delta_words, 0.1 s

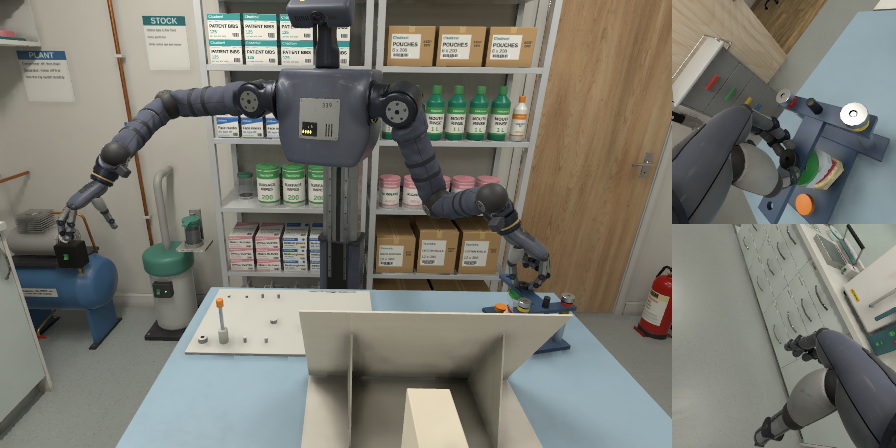R -676 430 1024, 0 100 0, -70 0 -71, 96, tips 15 -12 123, 21 106 124, 4 106 125, -13 107 122, -28 104 102. L 459 480 846, 0 100 1, -92 -1 39, 20, tips 15 -29 125, 24 -64 126, 7 -64 126, -10 -40 66, -21 -39 59. Base. Camera 615, 0 37 93, 100 -1 0

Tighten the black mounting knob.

R right 0t500500500 L up 2 cw 1 close 17t502482493i499507497m499507496r500500497l500500497 B500500500
